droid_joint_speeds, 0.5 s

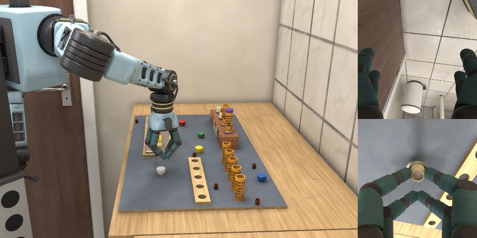R joints 85 122 -113 136 71 -70 42, 225 -430 979, 0 -1 -100, 91 -42 0, 14, tips 19 -14 130, 19 16 130, -19 5 127, -19 -5 128. L joints 23 32 -128 63 -156 38 -31, 72 337 586, -11 29 -95, -68 -72 -14, 112, tips 19 66 131, 19 -66 131, -19 -66 131, -19 66 131. Torso joints 827. Base. Camera -516 -1171 1463, 69 64 -34, 68 -74 0

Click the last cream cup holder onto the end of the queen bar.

[0.09, -0.88, 0.10, -0.05, 0.10, -0.15, 0.81, 1.00, 0.000, -0.006, 0.004, 0.000, 0.007, 0.003, 0.000, 0.009, 0.005, 0.000, -0.009, 0.004, 0.00, 0.00, 0.00, 0.00, 0.00, 0.00, 0.00, 0.00, 0.000, 0.000, 0.000, 0.000, 0.000, 0.000, 0.000, 0.000, 0.000, 0.000, 0.000, 0.000, 0.000, 0.000, 0.000, 0.000]
